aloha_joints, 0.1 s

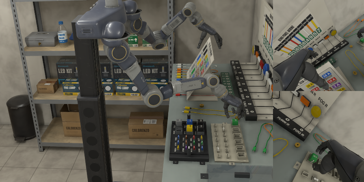R joints -23 35 3 58 -17 -56 24, 628 -29 66, 4 0 -100, 100 0 4, 40, tips 15 19 124, 24 74 126, 7 74 125, -10 40 66, -21 39 60. L joints 56 58 -49 105 46 -98 19, 510 303 322, 0 0 -100, -100 0 0, 96, tips 15 12 123, 21 -106 124, 4 -106 125, -13 -107 122, -28 -104 102. Torso joints 731. Base. Camera 406 -1758 1035, -14 89 -43, 99 13 -5
[0.980, 1.019, -0.863, 1.834, 0.795, -1.704, 0.329, 1.00, 0.015, 0.012, 0.123, 0.021, -0.106, 0.124, 0.004, -0.106, 0.125, -0.013, -0.107, 0.122, -0.028, -0.104, 0.102, -0.398, 0.607, 0.052, 1.018, -0.293, -0.978, 0.425, 0.42, 0.015, 0.019, 0.124, 0.024, 0.074, 0.126, 0.007, 0.074, 0.125, -0.010, 0.040, 0.066, -0.021, 0.039, 0.060, 0.731, 0.000, 0.000, 0.000]

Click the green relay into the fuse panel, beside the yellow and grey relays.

[0.980, 1.019, -0.863, 1.836, 0.796, -1.706, 0.330, 1.00, 0.015, 0.012, 0.123, 0.021, -0.106, 0.124, 0.004, -0.106, 0.125, -0.013, -0.107, 0.122, -0.028, -0.104, 0.102, -0.390, 0.616, 0.048, 0.931, -0.304, -0.893, 0.441, 0.42, 0.015, 0.020, 0.124, 0.024, 0.074, 0.126, 0.007, 0.075, 0.125, -0.010, 0.040, 0.065, -0.021, 0.039, 0.060, 0.730, 0.000, 0.000, 0.000]
